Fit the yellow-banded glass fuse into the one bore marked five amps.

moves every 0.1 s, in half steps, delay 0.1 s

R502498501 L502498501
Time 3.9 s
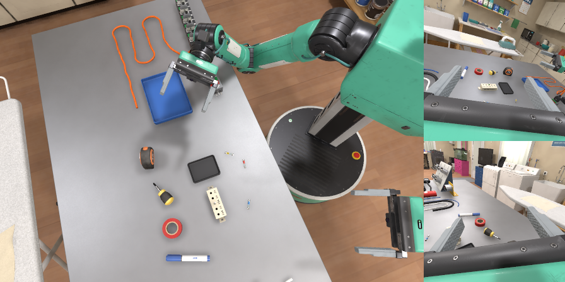C571 R478654335468507406409469528110e537726423 L577649258400507503502483599110e713678225

R502494501 L502496501
R504488501e500490500 L504488501e500490500
R503478503e502480499 L503478503e500480500
R503470503e502470499 L503470503e500472500
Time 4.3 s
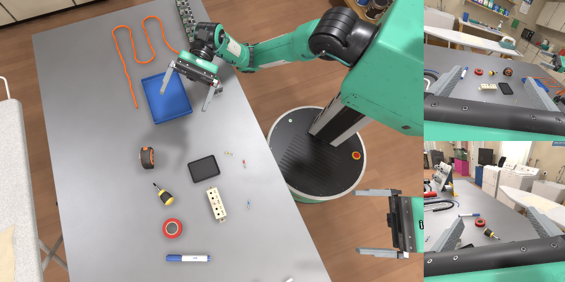C571 R479653335468507406409469528110e536725423 L577647257400507503502483599110e713677225

R502462501e498462499 L501462502e500464500
R502452501e494456500 L502454501e499456498
R502444501e487452501 L502446501e499450498
R504450501e494456500 L502452501e499454498
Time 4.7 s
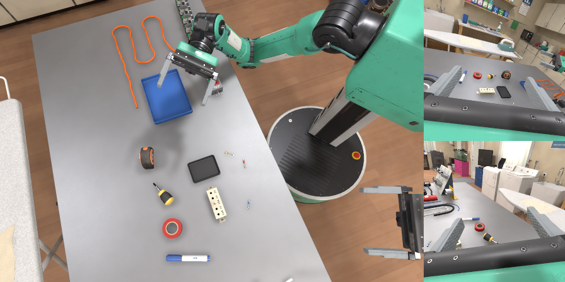C571 R478644335468507406409469528110e536717423 L577638258400507503502483599110e713669225

R504458501e500460500 L504458501e500458500
R502460501e500460500 L504458501e500460500
R502456501e498458499 L504456501e500460500
R501456502e498458499 L501456502e498458499
